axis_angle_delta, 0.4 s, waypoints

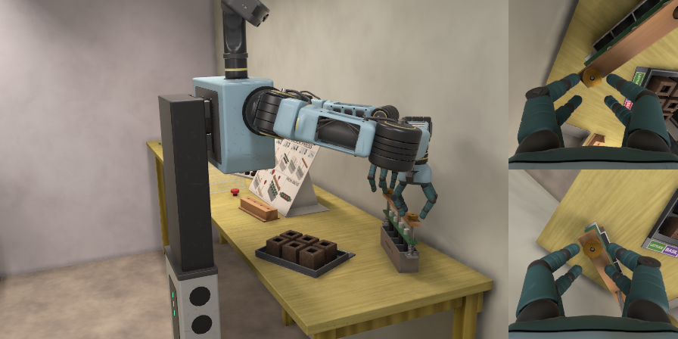R 459 -238 182, 0 0 -100, -69 72 0, 36, tips 18 -26 131, 19 26 131, -19 25 131, -19 -25 131. L 520 -9 182, 0 0 -100, -85 -52 0, 35, tips 19 26 131, 19 -26 131, -19 -25 131, -19 25 131. Base. Camera -352 -1272 622, 32 92 -24, 94 -34 -4

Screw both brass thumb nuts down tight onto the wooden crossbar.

right position: -1.6 0.5 0.0; rotation: 0.00 0.00 1.00 55.2; gripper: 3.6; thumb: 0.0 0.0 0.0; index: 0.0 0.0 0.0; middle: 0.0 0.1 0.0; ring: 0.0 0.0 0.0
left position: -0.9 -1.5 0.0; rotation: 0.00 0.00 1.00 53.9; gripper: 3.6; thumb: 0.0 0.0 0.0; index: 0.0 -0.1 0.0; middle: 0.0 -0.1 0.0; ring: 0.0 0.1 0.0
base: 0.0 0.0 0.0
